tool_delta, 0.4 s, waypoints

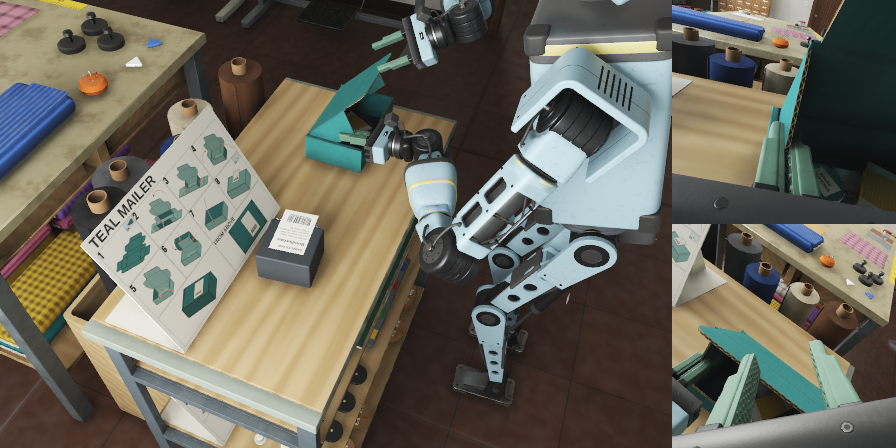R 103 799 1221, -89 45 4, -23 -53 82, 45. L 22 965 1139, -91 14 40, 41 1 91, 2. Base. Camera 1895, 0 75 66, 100 0 0

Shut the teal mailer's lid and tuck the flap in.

R507528526515499469505 L500500500500500500498 B500500500
